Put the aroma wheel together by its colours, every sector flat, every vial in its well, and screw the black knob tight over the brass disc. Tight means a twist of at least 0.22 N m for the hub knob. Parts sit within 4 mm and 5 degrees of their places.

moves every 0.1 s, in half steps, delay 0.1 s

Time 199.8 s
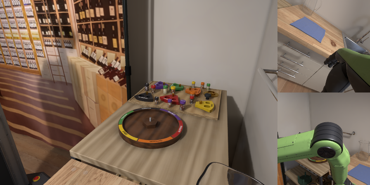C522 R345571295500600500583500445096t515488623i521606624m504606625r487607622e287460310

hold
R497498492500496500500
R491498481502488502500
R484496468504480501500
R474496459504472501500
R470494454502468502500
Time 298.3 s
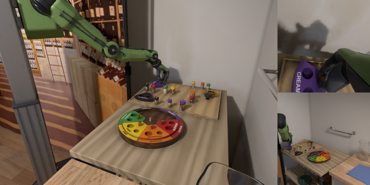C522 R536598538500600500585500552005t515536624i524556626m506555625r490540561e457532485

Rt502511497r500501497
Rm500496498
R500488500i498493497
R502466498r500501499
R503448479502508500500t501512496
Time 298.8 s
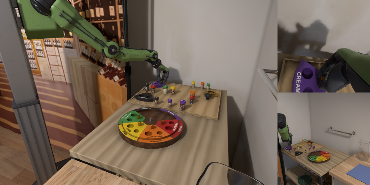C522 R536597538500600500585500552004t515536624i524555626m506555625r490541557e456533485

R504440451506520501500r500501499
R502448421508530501500t501513496i498492497
R501458403508536501500m500495498
R500470395506536503500
R498476397504536501500
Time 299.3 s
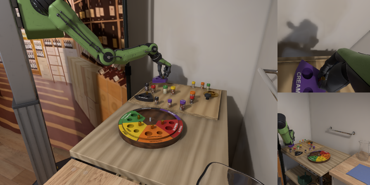C522 R537584524500600505594498535004t515537624i524555626m506555625r490543556e452542474

R494482398504536501500
R492486394502536502500
R490486392502538502500
R490488394500538502500
R488492397501538504500
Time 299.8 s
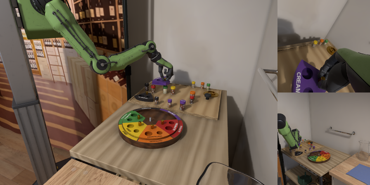C522 R535580497501600509600499503004t515537624i524555626m506555625r490543556e448548455

R489492401501540504500
R486494407501540504500
R486496411499538504500
R485498415498538502500
R485498419498538502500
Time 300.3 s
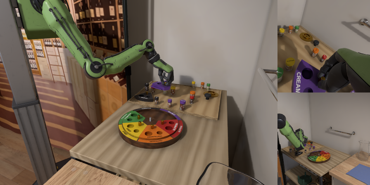C522 R532578472501600509595502469004t515537624i524555626m506555625r490543556e446547437

R486500423498540502500
R486500427498540502500
R485500431498540502500
R483502436498538500500
R484504438498538500500
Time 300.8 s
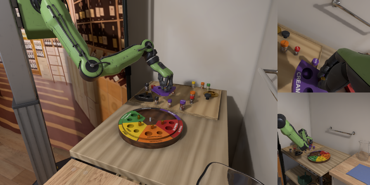C522 R528578453502600508578503438004t515537624i524555626m506555625r490543556e445544426

R484504440498538500500
R484506442498540500500
R484508444498540498500
R485508446498538498500
R483510448496538499500
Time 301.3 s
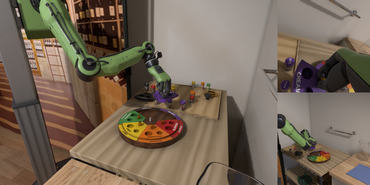C522 R525580438505600505553502415004t515537624i524555626m506555625r490543556e445542419

R481514448496538499500
R481516452497538496500
R484520458497534496500
R487524463497530496500t503513496
R488528471498524498500
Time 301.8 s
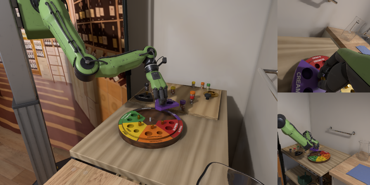C522 R521584425509600501522499402004t515537624i524555626m506555625r490543556e444540416

R491528481500516498500
R495522491500508500500
hold
R500502500500500500500
hold
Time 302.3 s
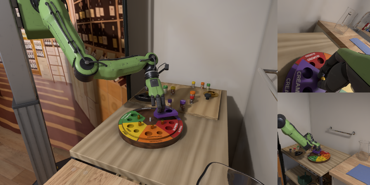C522 R519590420510600499509498400004t515537624i524556626m506555625r490543556e444541416

hold
R503502504501500506500
R505504505502498512500
R505506505501498510500
R501506504
R498508500
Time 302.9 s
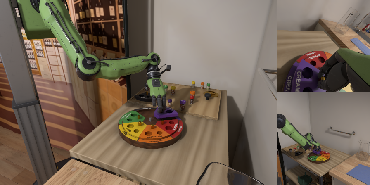C522 R520591421504600500510500401004t516537624i524556626m506555625r490543556e446541418

R498512498t501513496
R500514498502500500500
R500512500
R498506498
R494504497498500500500
